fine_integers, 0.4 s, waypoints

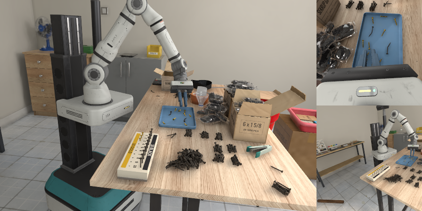R 520 122 46, 44 -55 -71, -79 -62 0, 12. Base. Camera 969 -876 412, -48 81 -33, 85 52 4
52039,12178,4650,23672,-11483,9782,1243,0,0,0

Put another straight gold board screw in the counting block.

54174,9318,1990,23681,-11487,9770,1243,-17,1,0
